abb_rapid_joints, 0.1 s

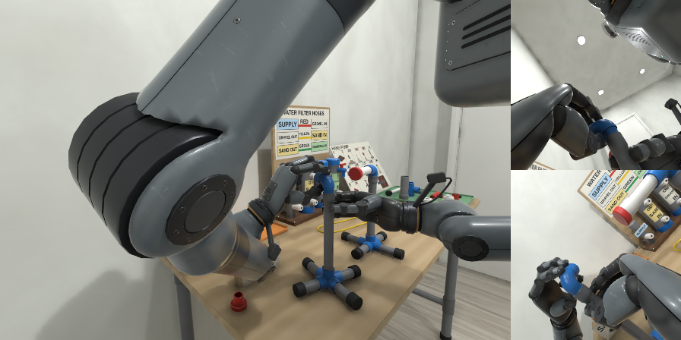R joints -7 17 -63 98 -3 10 94, 328 188 186, -17 99 0, 99 17 0, 14, tips 17 31 123, 25 61 124, 6 61 124, -14 61 121. L joints -21 43 -25 90 -7 88 37, 341 206 243, 38 -92 -1, 6 3 -100, 18, tips 16 -30 123, 25 -63 124, 6 -64 125, -13 -42 57. Torso joints 753. Camera -173 343 351, 99 1 -16, 1 -100 -4
T_ROB_R: MoveAbsJ [-6.7,17.2,-62.9,98.5,-2.7,9.8,94.4], vmax, fine, tool0;
T_ROB_R: g_MoveTo 13.5;
T_ROB_R: Set_thumb [17.3,30.9,122.9];
T_ROB_R: Set_index [24.7,60.7,124.4];
T_ROB_R: Set_middle [5.6,61.1,124.3];
T_ROB_R: Set_ring [-13.8,60.9,120.6];
T_ROB_L: MoveAbsJ [-20.5,43.3,-24.7,90.3,-7.0,88.2,37.4], vmax, fine, tool0;
T_ROB_L: g_MoveTo 17.7;
T_ROB_L: Set_thumb [16.3,-29.5,123.1];
T_ROB_L: Set_index [25.0,-62.9,124.4];
T_ROB_L: Set_middle [5.6,-64.4,124.8];
T_ROB_L: Set_ring [-13.5,-42.1,57.2];
Set_torso [753.3];

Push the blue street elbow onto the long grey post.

T_ROB_R: MoveAbsJ [-6.7,17.2,-63.0,98.3,-2.6,9.5,94.5], vmax, fine, tool0;
T_ROB_R: g_MoveTo 0.0;
T_ROB_R: Set_thumb [24.6,75.0,98.8];
T_ROB_R: Set_index [22.7,34.4,112.1];
T_ROB_R: Set_middle [5.6,47.8,118.2];
T_ROB_R: Set_ring [-12.8,53.8,118.4];
T_ROB_L: MoveAbsJ [-20.4,43.3,-24.8,90.1,-7.0,88.2,37.5], vmax, fine, tool0;
T_ROB_L: g_MoveTo 2.7;
T_ROB_L: Set_thumb [23.5,-73.4,99.0];
T_ROB_L: Set_index [23.0,-38.0,113.4];
T_ROB_L: Set_middle [5.6,-39.5,111.8];
T_ROB_L: Set_ring [-13.3,-41.3,57.8];
